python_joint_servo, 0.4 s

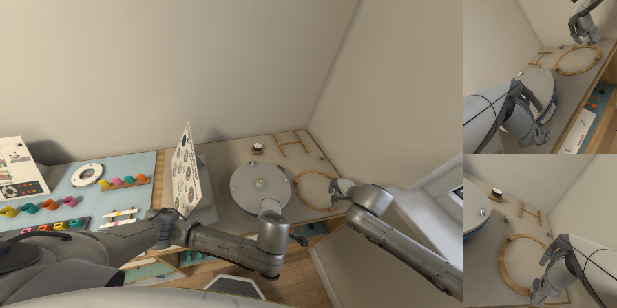R joints 7 58 -41 117 13 -60 64, 527 -364 955, 0 0 -100, 100 -9 0, 17, tips 16 28 122, 18 74 123, 7 47 80, -11 43 71. L joints 29 9 -84 113 -9 -104 87, 387 -103 973, 0 -1 -100, -100 7 0, 25, tips 14 -23 134, 20 -82 136, 7 -47 80, -11 -43 71. Torso joints 933. Base. Camera 132 4 1628, 65 10 -76, 14 -99 0
right.servo_j([0.125, 1.015, -0.717, 2.041, 0.224, -1.042, 1.122])
right.gripper.move(0.017)
right.move_thumb(0.016, 0.028, 0.122)
right.move_index(0.018, 0.074, 0.123)
right.move_middle(0.007, 0.047, 0.080)
right.move_ring(-0.011, 0.043, 0.071)
left.servo_j([0.515, 0.155, -1.466, 1.981, -0.149, -1.815, 1.523])
left.gripper.move(0.025)
left.move_thumb(0.014, -0.023, 0.134)
left.move_index(0.020, -0.082, 0.136)
left.move_middle(0.007, -0.047, 0.080)
left.move_ring(-0.011, -0.043, 0.071)
torso.move(0.933)
base.move(0.000, 0.000, 0.000)

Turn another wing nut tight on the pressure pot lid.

right.servo_j([0.126, 1.015, -0.718, 2.038, 0.226, -1.039, 1.120])
right.gripper.move(0.016)
right.move_middle(0.007, 0.047, 0.079)
right.move_ring(-0.011, 0.043, 0.070)
left.servo_j([0.567, 0.145, -1.402, 1.949, -0.087, -1.816, 1.500])
left.gripper.move(0.015)
left.move_thumb(0.015, -0.029, 0.134)
left.move_index(0.016, -0.072, 0.135)
left.move_middle(0.007, -0.047, 0.079)
base.move(0.000, 0.000, 0.001)
